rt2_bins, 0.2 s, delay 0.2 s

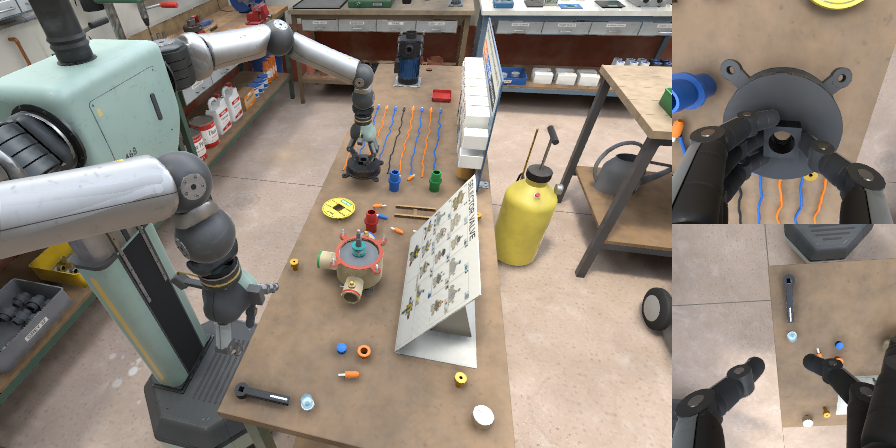R 453 -298 292, 1 0 -100, -1 100 0, 36, tips 0 -28 145, 23 99 133, 0 26 147, -23 101 131. L 500 596 109, -1 0 -100, -100 2 1, 28, tips 0 22 144, 23 -13 145, 0 -24 147, -23 -21 146. Base. Camera 722 -619 857, -21 73 -65, 97 23 -5

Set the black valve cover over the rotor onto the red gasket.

0 128 128 128 128 128 128 182 128 128 128 128 128 128 128 128 128 128 128 128 127 120 131 128 128 123 229 128 127 128 128 130 128 128 130 128 128 128 128 128 128 128
